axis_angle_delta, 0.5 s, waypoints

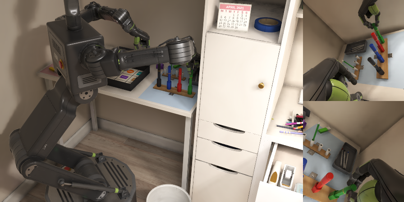R 558 -133 141, 0 0 -100, 88 48 0, 6, tips 15 37 123, 24 58 125, 6 58 124, -10 43 56, -22 42 51. L 403 101 193, 0 0 -100, -94 34 0, 8, tips 15 -30 125, 16 -63 126, 6 -43 74, -10 -40 66, -22 -39 59. Base. Camera -401 -1419 1006, 41 73 -55, 87 -49 0

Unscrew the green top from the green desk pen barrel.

right position: 0.0 0.1 0.0; rotation: 0.01 0.01 -1.00 12.8; gripper: 0.6; thumb: 0.0 -0.1 0.0; index: 0.0 0.1 0.0; middle: 0.0 0.1 0.0; ring: 0.0 0.0 0.0; little: 0.0 0.0 0.0
left position: 0.0 0.0 0.0; gripper: 0.8; index: 0.0 0.0 0.0; middle: 0.0 0.0 -0.1; ring: 0.0 0.0 0.0; little: 0.0 0.0 0.0
base: 0.0 0.0 0.0
